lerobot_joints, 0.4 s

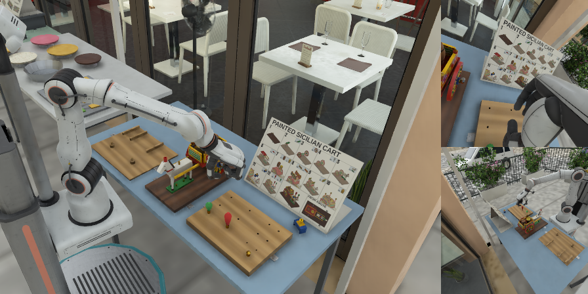R joints 45 -4 112 8 51 -51, 477 -310 159, -5 3 -100, 95 -32 -6, 12, tips 25 43 155, 25 91 156, 9 61 105, -14 57 94, -30 56 84. Torso joints 386. Base. Camera -170 -1114 1048, 50 64 -59, 80 -59 3
{"j1.pos": 44.7, "j2.pos": -3.9, "j3.pos": 111.5, "j4.pos": 7.9, "j5.pos": 50.9, "j6.pos": -51.1, "grip.pos": 9, "thumb_x.pos": 24.6, "thumb_y.pos": 42.9, "thumb_z.pos": 154.6, "index_x.pos": 24.7, "index_y.pos": 90.7, "index_z.pos": 156.4, "middle_x.pos": 8.7, "middle_y.pos": 61.2, "middle_z.pos": 105.4, "ring_x.pos": -13.8, "ring_y.pos": 57.2, "ring_z.pos": 94.0, "little_x.pos": -30.2, "little_y.pos": 55.6, "little_z.pos": 84.4, "t1.pos": 386.3, "forward.pos": 0.0, "left.pos": 0.0, "turn_left.pos": 0.0}

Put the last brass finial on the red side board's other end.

{"j1.pos": 55.3, "j2.pos": 5.0, "j3.pos": 105.3, "j4.pos": 16.4, "j5.pos": 52.4, "j6.pos": -68.8, "grip.pos": 8, "thumb_x.pos": 24.7, "thumb_y.pos": 42.2, "thumb_z.pos": 154.5, "index_x.pos": 24.7, "index_y.pos": 89.9, "index_z.pos": 156.3, "middle_x.pos": 8.6, "middle_y.pos": 61.5, "middle_z.pos": 105.8, "ring_x.pos": -13.8, "ring_y.pos": 57.3, "ring_z.pos": 93.5, "little_x.pos": -29.9, "little_y.pos": 55.8, "little_z.pos": 83.9, "t1.pos": 386.3, "forward.pos": 0.0, "left.pos": 0.0, "turn_left.pos": 0.0}
